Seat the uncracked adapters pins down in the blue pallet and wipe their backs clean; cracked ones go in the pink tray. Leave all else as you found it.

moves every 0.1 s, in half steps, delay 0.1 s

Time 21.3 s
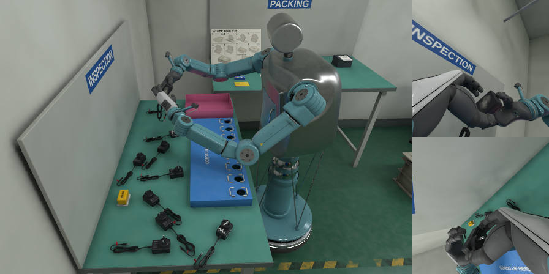C535 R453638545508491401440579488054t515510624i521579625m504580625e519653634 L454638539491508599579561502056t515489624i521418625m504418625e541673473

hold
hold
hold
hold
L501498502498502501500t500497500i500503500m500503500
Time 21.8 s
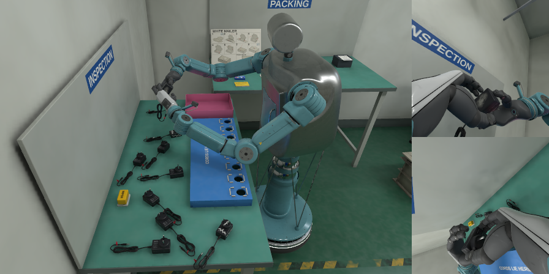C535 R453639545508491401440579488054t515510624i521579625m504580625e519653634 L454638540491509599579561502056t515489624i521418625m504418625e541673473

Lt500491500i500508500m500508500
Lt500488500i500512500m500512500
L500500500t500488500i500512500m500512500
Lt500498500i500502500m500501500
Lt501490498i500505499m500501499
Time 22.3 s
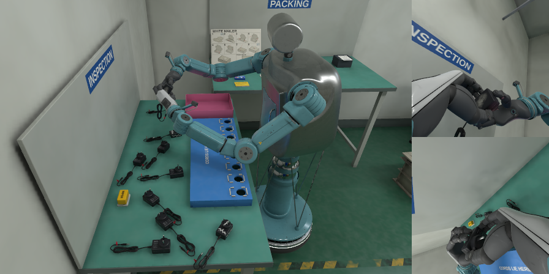C535 R453639545508491401440579488054t515510624i521579625m504580625e519653634 L454637540492509599579561501037t515480625i521428626m504428626e540672473

Rt500520497i500488498m500492498 Lt502479494i499512496m500504497
Rt500507500i500496500m500497500 L500498500t503473492i499517495m500508497
R500498500t500499500i500501500m500501500 L500496500
R500496500t500499500i500501500m500501500 L500494500t502473492i500518495m500510498
R500496500t500499500i500502500m500502500 L500494500
R500496500t500498500i500502500m500503500
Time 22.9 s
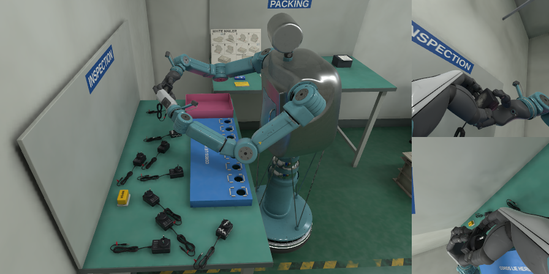C535 R452638545508491401440579488058t516508624i521581626m504581625e519653634 L454637540492509599579561501033t515477624i521429625m504429624e540672473

R501498504t500495500i500506500m500506500 L501498498498500501500
R499506525t499492500i500512500m500510500 L509504481491504505500
R497514551502500501500t499494500i500509500 L520512468484510509500
R495522572511494509500t499497500 L532518474470516512500
R492526583523486516500 L543520492459522517500e492474448
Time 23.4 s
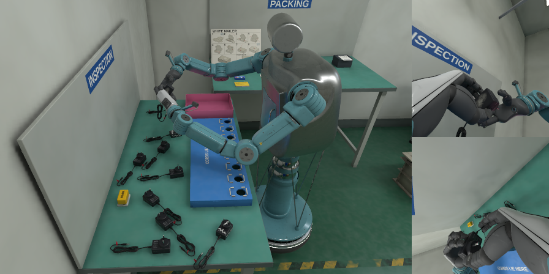C535 R452640552508493401439578489076t515501625i521592626m504591626e522653639 L457639536496518598576564491033t515477624i521430625m504429625e541671467

R493528581533480522500t500501500 L548522501453524519500
R494530570537478527500 L549526503453526519500
R497532563539476529500 L549524505453526519500
R496534561541476528500 L549526505451526520500
R496532561541478528500 L549524505451526520500
